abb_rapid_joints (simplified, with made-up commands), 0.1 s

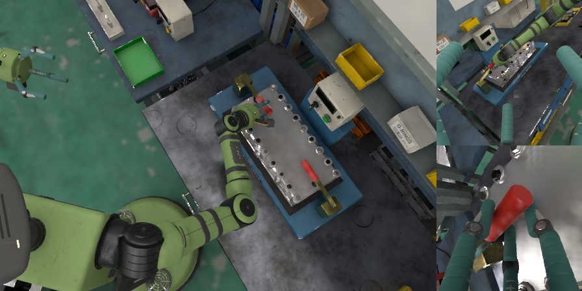R joints 34 44 -47 81 0 -61 -76, 627 -429 163, 66 -48 -58, -73 -58 -36, 36. L joints 36 46 -9 109 -48 75 -38, 421 121 527, -4 -100 -7, -99 3 14, 102. Torso joints 873. Camera 134 -382 1279, 27 7 -96, 23 -97 -1
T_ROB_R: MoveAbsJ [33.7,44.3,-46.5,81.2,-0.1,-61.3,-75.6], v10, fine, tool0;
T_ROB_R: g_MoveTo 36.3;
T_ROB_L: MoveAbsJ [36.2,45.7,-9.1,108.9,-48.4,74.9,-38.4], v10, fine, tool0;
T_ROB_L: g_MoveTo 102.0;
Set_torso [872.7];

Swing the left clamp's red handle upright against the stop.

T_ROB_R: MoveAbsJ [38.1,46.2,-50.2,83.3,1.2,-63.0,-87.0], v300, fine, tool0;
T_ROB_R: g_MoveTo 32.4;
T_ROB_L: MoveAbsJ [36.4,45.4,-9.4,108.5,-48.6,75.0,-38.5], v30, fine, tool0;
